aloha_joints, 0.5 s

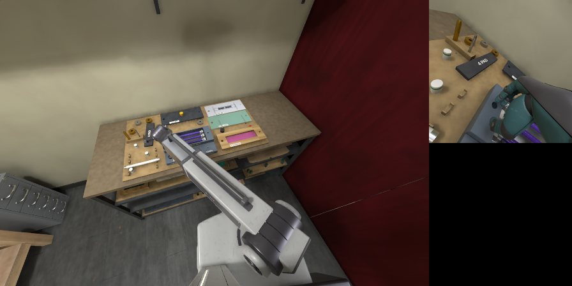R joints -40 84 136 -20 -53 36, 623 429 915, -2 -1 -100, 98 20 -2, 32, tips 15 24 122, 24 71 123, 7 71 123, -8 31 78, -18 33 70. Torso joints 686. Base. Camera 28 166 1658, 60 -6 -80, -9 -100 0
[-0.692, 1.459, 0.136, -0.355, -0.919, 0.626, 0.34, 0.015, 0.024, 0.122, 0.024, 0.071, 0.123, 0.007, 0.071, 0.123, -0.008, 0.031, 0.078, -0.018, 0.033, 0.070, 0.686, 0.000, 0.000, 0.000]

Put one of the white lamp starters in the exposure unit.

[-0.860, 1.460, 0.189, -0.441, -0.982, 0.812, 0.34, 0.015, 0.024, 0.122, 0.024, 0.071, 0.123, 0.007, 0.071, 0.123, -0.008, 0.032, 0.077, -0.017, 0.033, 0.071, 0.686, 0.000, 0.000, 0.000]
